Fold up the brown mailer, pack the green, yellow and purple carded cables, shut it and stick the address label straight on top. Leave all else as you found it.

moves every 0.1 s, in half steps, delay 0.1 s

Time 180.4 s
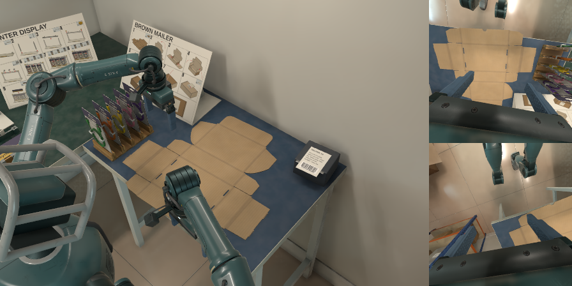C546 R478728390500600501434500575110e508686322 L450720491499600500434500575110e378677478

hold
R500496500 L500496500
R500488500e500488500 L500488500e500488500
R500474500e500474500 L500474500e500474500
R500464500e500464500 L500462500e500462500
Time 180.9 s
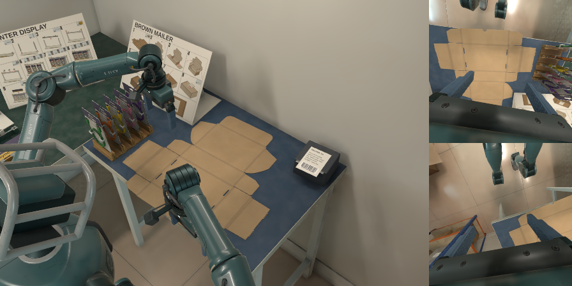C546 R478726390500600501434500575110e507685322 L450718491499600500434500575110e378676478

R500454500e500458500 L500454500e502458498
R500452500e498456500 L500452500e502456498
R500454500e498458500 L500454500e502458498
R500460500e500460500 L500460500e500460500
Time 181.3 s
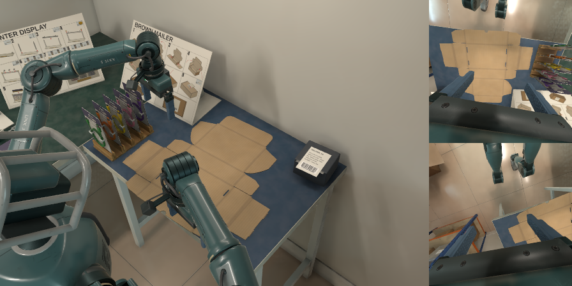C546 R478716390500600501434500575110e507676322 L450708491499600500434500575110e378667478

R500462500e500460500 L500462500e500460502
R500460500e500460500 L500462500e500460502
R500458500e500460500 L500460500e500460500
R500458500e500460500 L500458500e500460500
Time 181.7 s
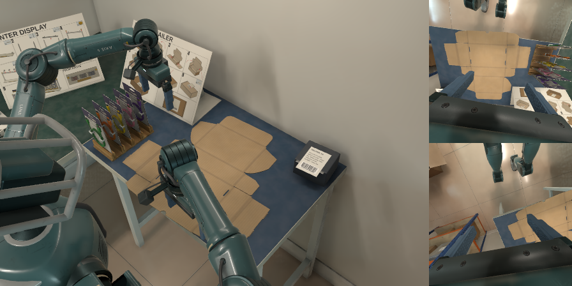C546 R478707390500600501434500575110e507667322 L450699491499600500434500575110e378658478

R500460500e500460500 L500458500e500458500
R500462500e500460500 L500462500e500460500
R500460500e500460500 L500460500e500460500
R500460500e500460500 L500460500e500460500
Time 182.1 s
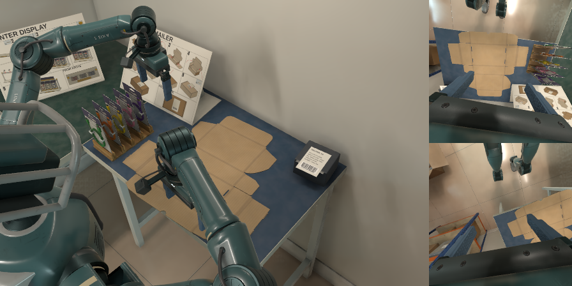C546 R478698390500600501434500575110e507658322 L450690491499600500434500575110e378649478

R500460500e500460500 L500460500e500460500
R500462500e500460500 L500462500e500460500
R500466500e502462500 L500466500e498462502
R500476500e502468498 L500476500e498466504
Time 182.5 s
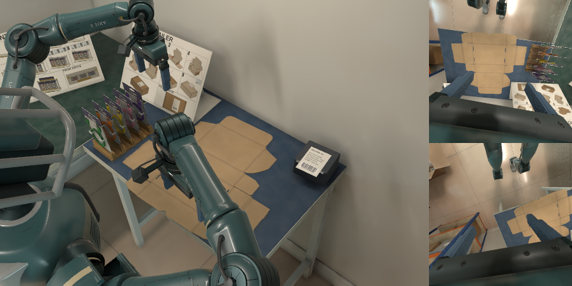C546 R478690390500600501434500575110e507650322 L450681491499600500434500575110e378641478

L500490500
R500498500
hold
hold
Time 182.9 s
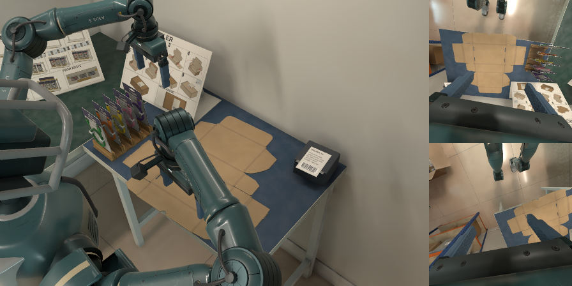C546 R478688390500600501434500575110e508646322 L450679491499600500434499575110e378636478

hold
hold
B505498508
B516495525
B527492542
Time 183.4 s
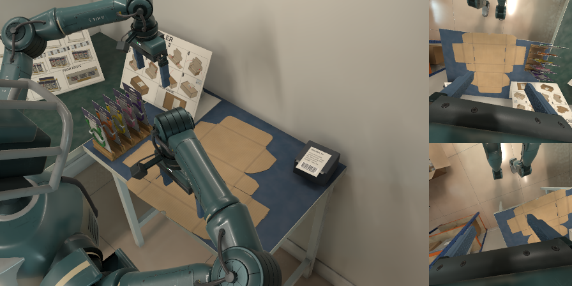C546 R479687391501600501433500574110e509645323 L450679491499600500433499574110e378636478

B533490552
B532490550
B525492539
B512496520
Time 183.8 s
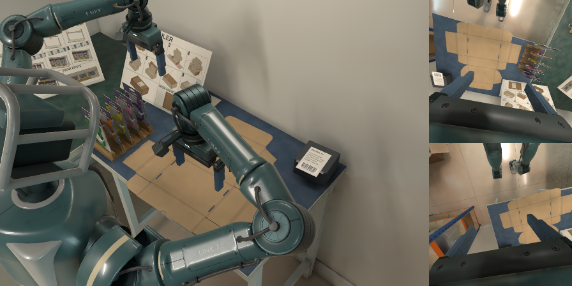C546 R488688411500600500422500563110e528645351 L443679506499600500422500563110e373636482

hold
hold
hold
hold
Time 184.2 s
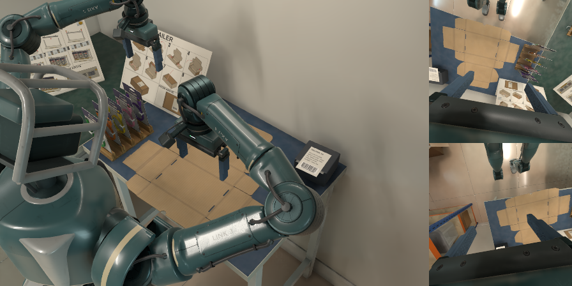C546 R488687413500600501421500562110e529645352 L442679507499600500421500562110e373636481

hold
hold
R488500503502512516496 L512506499491486487495
R475500511504528535488 L530512500481470472487
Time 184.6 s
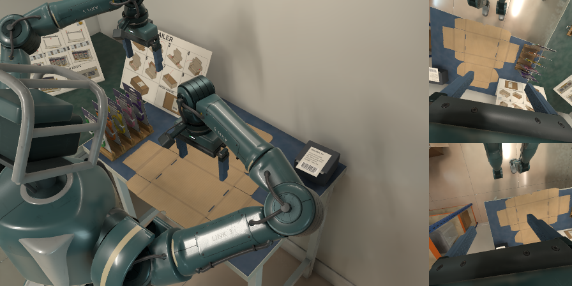C546 R488687413500600501421500562110e529645352 L442679507499600500421500562110e373636481

R461492524504542551500 L550514502468456460500
R450480534502550565491 L566506500459444453491
R448466548499558572500e514530484 L574494505451436452500e482534520
R455452559495562576492e512528487 L577480511445432453491e484534518
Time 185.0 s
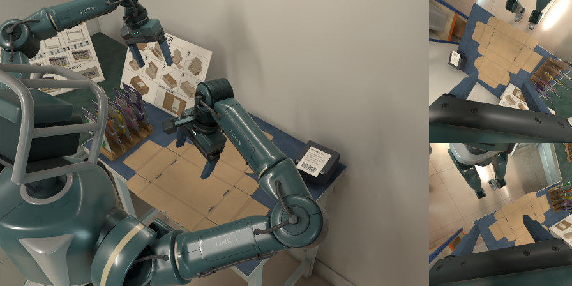C546 R480686418466594508447474581090e532652349 L452681507529594483411533531089e369643486

R466440568491562577500e511528493 L576470521439432455500e486536518
R479432576487562579491e508526497 L571464531437432456491
R496428582481560578500e508522503 L564458542432432462500
R512428586477558578491e507522507 L556456551428436463491
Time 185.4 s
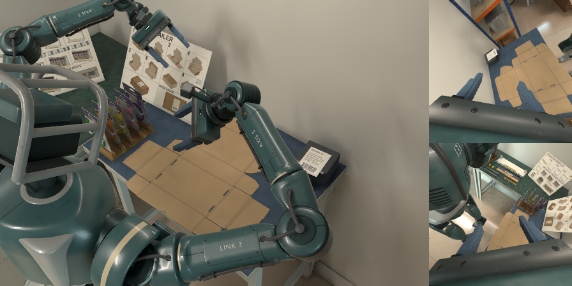C546 R472674433428563530509466594073e534657347 L468676512569567473428560465072e366650490

R528430590474556580500e507520509 L547456562426438465500
R544436592472556579492 L538462571425440467491
R557446593470554579500 L527466578423442469500
R570458593468550581491 L519474581419444468492
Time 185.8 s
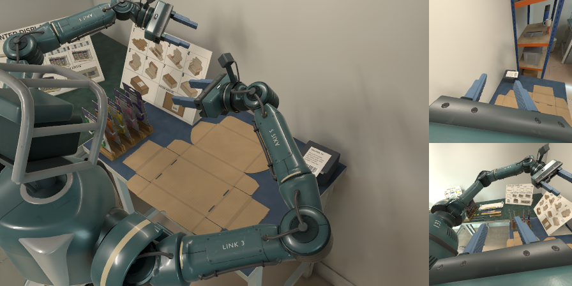C546 R478659452420524555558505581057e535661350 L479667524593534484472537412054e366656492

R582470592466548583500 L512484586417446468500
R590484591464548580491 L504498589417450468491
R596502588464546580500e499506524 L496510588417452470500
R601518582466546583492 L490522585417452470492
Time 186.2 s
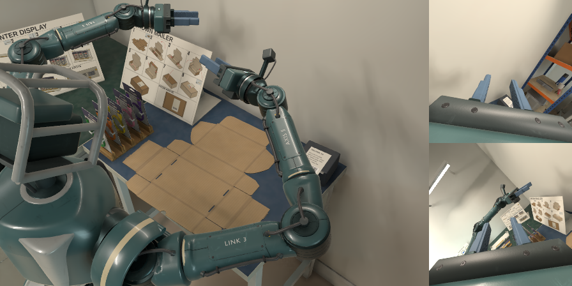C546 R495652472440498580562561549039e536665354 L482663543599509512513478403038e366662494

R604536575464546582500 L486536581417452470500
R603554569464546582491 L481550576417452470491
R599572562464546582500 L476566570415452470500
R594590553464546582491 L471580561415454470491
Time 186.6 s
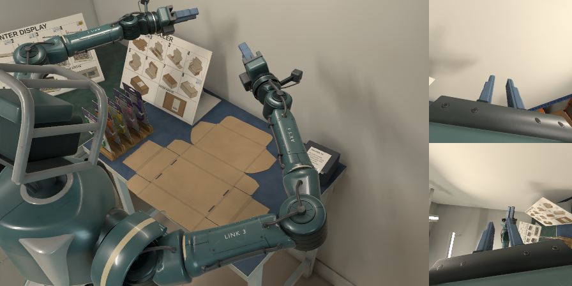C546 R518659488475494597521597512023e536667360 L479671561590505543531422445021e368665495

R588604543464546580500 L468592551417452472500e512514503
R577616529465548578494 L467602538418450474495e514518504
R564630518463550578500 L465616522418448474500e514520504
R554640506463552576494 L461624509418446476495e512524503
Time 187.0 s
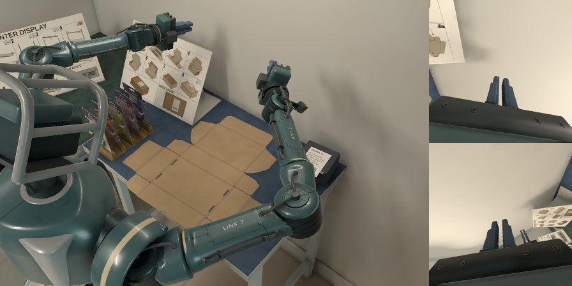C546 R537681497509515599460591490006e535668368 L472691572572523565518403514005e370669495

R539644495463554574500 L459630491418444478500e510528503
R522646482462554570500 L459634473420442482500e514530504
R506642468462556566500 L459632455423440487500e514526502
R493642457460558564500 L457630440427438491500e518526502
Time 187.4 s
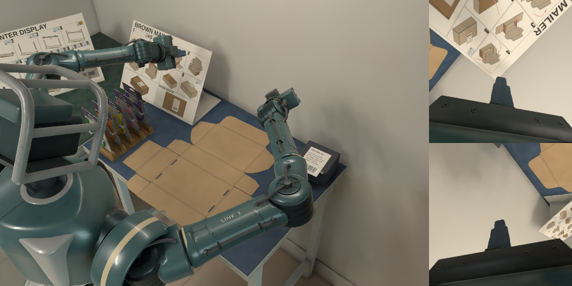C546 R547716495528556578411546499000e532674379 L462722570546559566479435573000e373676496

R478638447456558561500 L455622424428438497500e518528502
R463630439455558557500 L456614412431440502500
R448618429451560553500 L456602398435440508500
R438606424450560548500 L456590394438442513500e516522498
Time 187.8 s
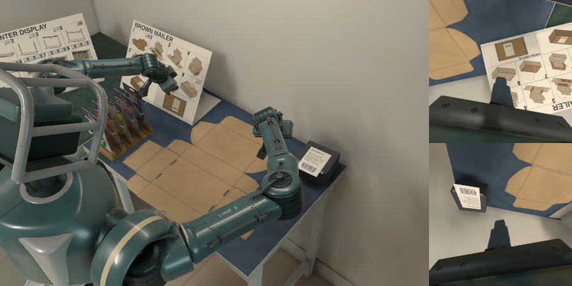C546 R542742484525585547405512529000e529679385 L453746555523586546445472579000e375681497

R447576439459546537500 L466562413452456512500e516516500
R461550459473530523500e487520523 L477542441471472511500e506514497
R480552480487514511500 L485548474485486504500e506522499
R495568493496504504500 L488568499
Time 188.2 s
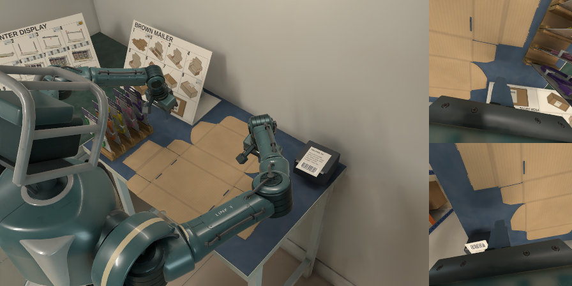C546 R531760471510599513420500560000e525686391 L445761536504598517422492562000e378685496

R500582500 L489582509
R502574502 L491574511
R502544500 L493544507
L498514502
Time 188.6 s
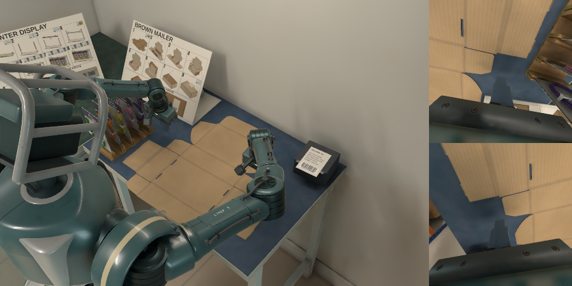C546 R530776470508599511421500561000e522695394 L443776536503599515421493561000e380693495

hold
R500500500
R502502500
R505508493
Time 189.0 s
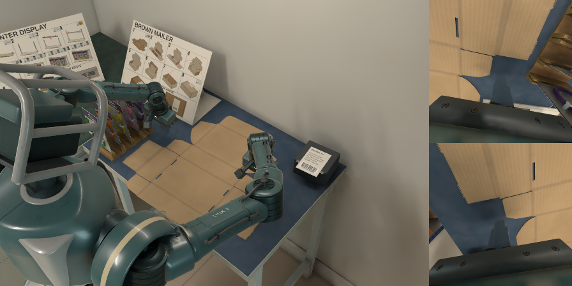C546 R530778470508599511421500561000e522696394 L443778537504599515421493561000e380695495

R506518485 L500504500498500502500
R501538490496500504500 L505530495492500501500
R494552503491500507500 L507558489486500502500
R491550511487500511500 L507560491481500504500
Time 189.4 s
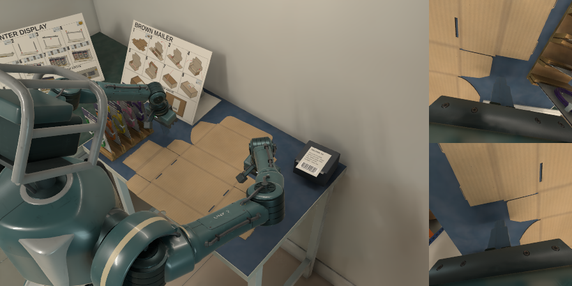C546 R531782468507599510421500561000e522698394 L443781536503599513421495561000e382697495

R491538511484500512500 L509540491479498504500
R487520509 L511518489488500503500
R485508510498500502500 L516510486
R485502510502500498500 L515504490502500498500
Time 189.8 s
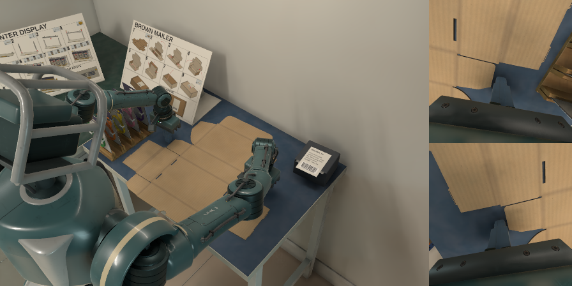C546 R529789470501600500421500561000e511705403 L444789535500600501421500561000e392704491

R485492510508498497500 L509494495507500493500
R489478509515500492500e542468471 L506478497514500488500e453468523
R487464509520500488500 L513462493518500484500
R481456510 L518456484
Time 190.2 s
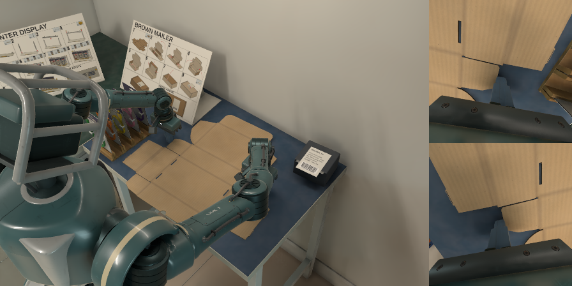C546 R528788471505600505421501561000e516702400 L445787534503600506421499561000e387701493

R474458515506500499500 L522458481503500494500
R469464521 L529464479
R465470522 L533468474
R456478529505498509500 L542478467495502493500
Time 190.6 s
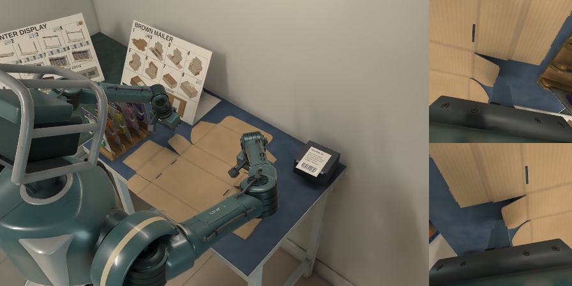C546 R525779473510599510421502562000e519696398 L448778532507599512420499560000e382695495

R450492534509498513500 L549494463491502489500
R445510540511498513500 L553510460488500486500
R447516540512500514500 L553516460488500484500e517514492
R451530537512500516500 L549530461490500483500e519522492
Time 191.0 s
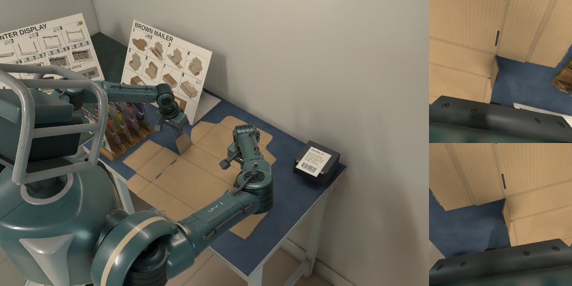C546 R516776480503599515421493561000e516697401 L458776524514599506421507561000e385695494

R460542532510500515500 L540544468488500486500
R473546523504498519500 L526548481483502494500
R486540516496496520500 L515542490480504500500
R493536511494496519500 L509536493480504502500
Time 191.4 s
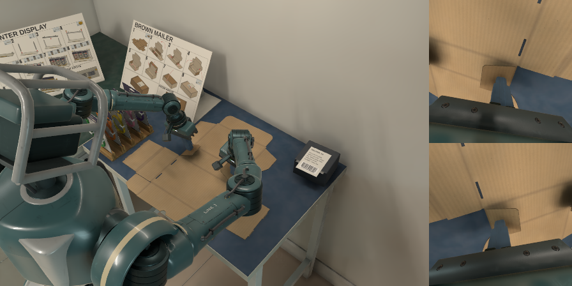C546 R507785487488597520423478559000e506707407 L467785518522597494423521560000e393704490

R498516504499500508500 L502516498492502499500
R507492495505502493500 L496496504508498497500
R522462481504504482500e571456460 L478464518518496500500
R541430463501504476500e580430455 L454430531524496505500
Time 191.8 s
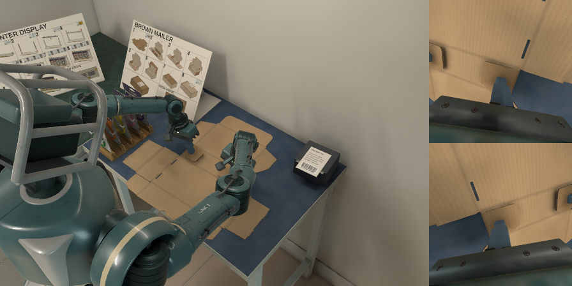C546 R506787487485597519423476559000e506708407 L467787517523597490423524559000e394705490

R536424436496502483500e577428445 L431422520517498508500
R520438414491500493500 L413436500505500511500
R504460398488500497500 L406458479499500510500
R488476394488500499500 L404476462499502512500e415468506
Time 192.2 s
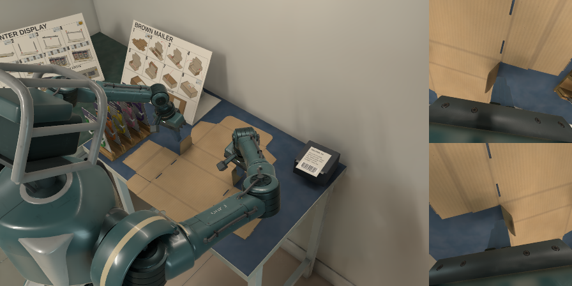C546 R513773475497598518422486561000e522693395 L453772521518598502421513560000e377693496

R475492388486498498500 L402492446499502512500e416474498
R465508385486498498500 L399506436499500512500e416486492
R459520386488500499500 L401520432499500512500e425490489
R459530388488500499500 L405530432499502512500
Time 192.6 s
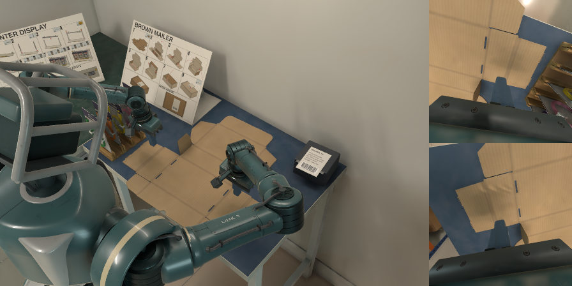C546 R508770451499600510421493561000e532688380 L432770510510599501421507561000e358687495

R462540393486500498500e512504463 L409540435499500512500
R465548401486500498500 L415548440499500512500
R477534439 L446534463
R493512477 L481512488
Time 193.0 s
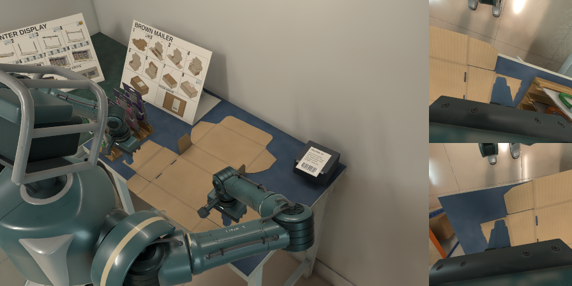C546 R499779426500600500421500561000e535690370 L410779494501600500421500561000e343689492

L498502498498500502500
R500500502
hold
hold
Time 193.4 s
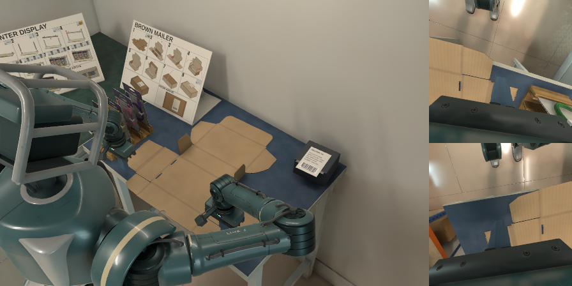C546 R498780425500600500421500561000e535690370 L409779493500600500421500561000e343689492

hold
R493526507 L506524499
R488550515 L510548497
R488552515 L511550493
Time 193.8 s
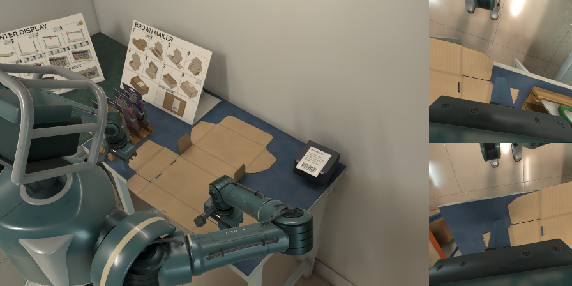C546 R497784426500600500421500561000e535692371 L410783493500600500421500561000e344690492

R491536511 L511536493
R489518509 L511520491
R487508511 L511506489
R485502510 L511500491
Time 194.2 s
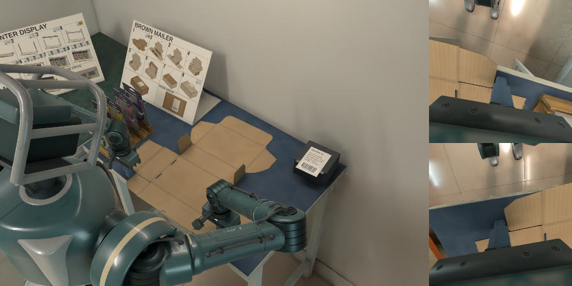C546 R496789428501600500421501561000e532696375 L412789492500600500421500561000e349693493

R489492507 L507490495
R489478507 L507474495
R487462509 L511462489
R482458514e501474508 L518458486
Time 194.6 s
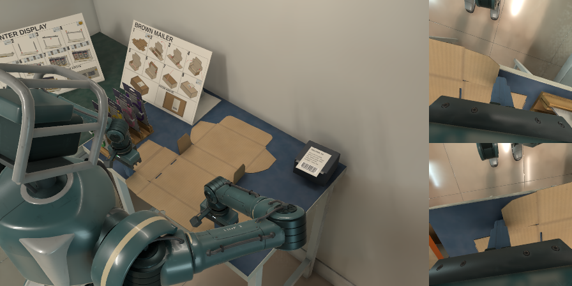C546 R494786429501600499421501561000e532696376 L413785491499600500421499561000e349693493

R478458518 L522460482
R471462521 L529462477
R467468524 L533468474e521488507
R458478529505498509500 L540480468495502493500e521494507
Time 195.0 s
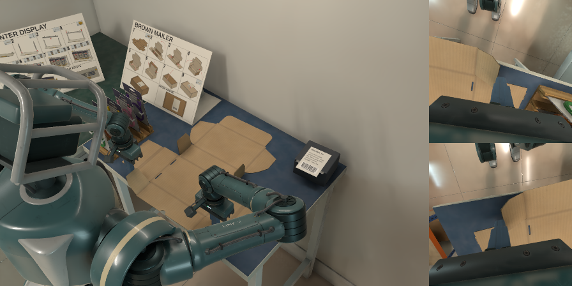C546 R490776432501600499421502561000e532690379 L417775488499600501421499561000e350689494

R452492535509498513500 L546494465491502487500e520504504
R451506539511500513500 L549506463490500485500e520508504
R449514540512502514500 L551514460488500484500
R453530539512502516500 L549530461488500486500
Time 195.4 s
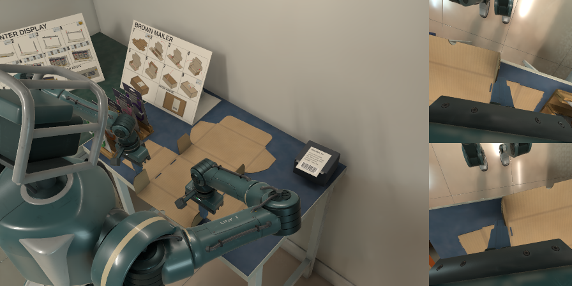C546 R481776439493600505421491561000e530692383 L426776481507600495421509561000e354689495

R460544534512500516500 L542544469488500484500
R471554523512500516500e490536503 L529554477490500485500
R482552514511500513500e493534495 L518552486489500487500
R496526504 L506526497
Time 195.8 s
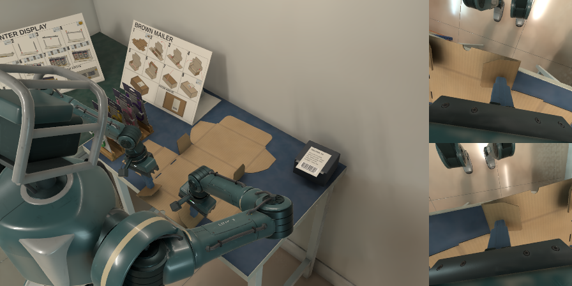C546 R473786446482597514423477560000e527700386 L434785475518597486423523560000e359696495

R507492495500500498500 L493492507502500500500
R527458479493500491500 L473458521509500509500
R542426471490494485515 L460428532512504514510
R536418488500472486500 L467434524511528509508
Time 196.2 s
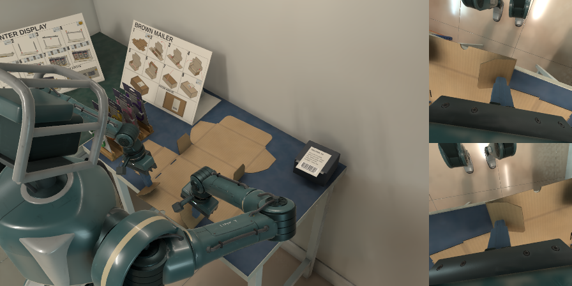C546 R478779442486598511421482559004e529696383 L430778478514598489423518561001e355693494

R521426513509446491531e511446495 L478458514509556505510
R510442535511434493500 L487470509508568503500
R500456552513432493535 L489470507508568503511e502478502
R490474569515432494500 L489470505508568501500e502472502
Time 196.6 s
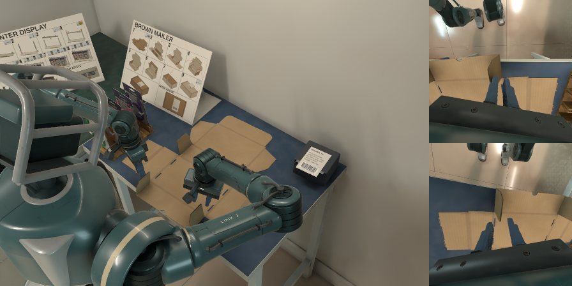C546 R480766449487598513403485517040e529687385 L426770481508599491458511590018e353688495

R483490579515432494539 L490472503508568501533
R478504582515434494500 L492476499508568503500
R477516578515434494522 L497480494508568503540
R473532571515432494500e453526555 L503490490508570501540
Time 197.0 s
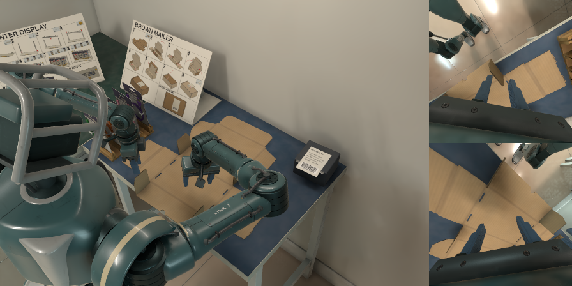C546 R476766466484597515407490466076e522690396 L425765480503600494509506599044e354684495

R470544563515432494500 L505500489508570501540
R467556557515434494500 L505512489508568501540
R470562547515438494500 L507518491508562501532
R481542526510462497500 L505514495504538500500e520498502
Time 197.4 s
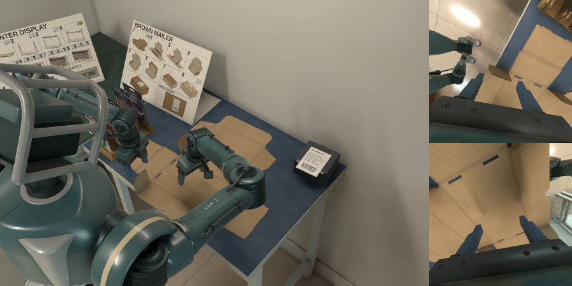C546 R469778479480597515434498425080e510699406 L426767478500600499556500583080e358684496

R493514509506486499500 L500506498502514500500
R500502500502498498500
R500500498
R500504502 L500504500500498500496
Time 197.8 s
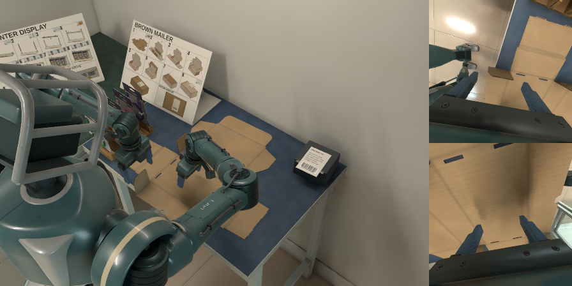C546 R468780480480597516439500421080e509701407 L426767478500600500562500579094e359683496

R491528507 L500532498
R481550510 L498560498500500500487
R483552510e470526513 L498562498
R489538507 L500546500
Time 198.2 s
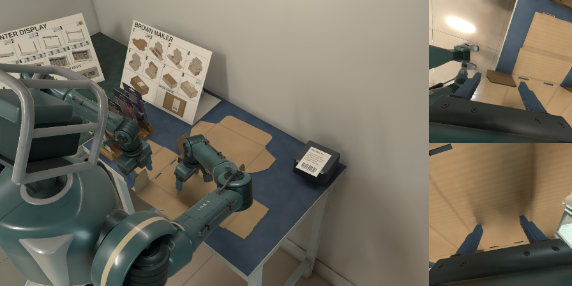C546 R466787481480597515439500421080e505705408 L426776477500600500561500579080e361687496

R496520502 L505526507
L512512518
L512498516
L509486513
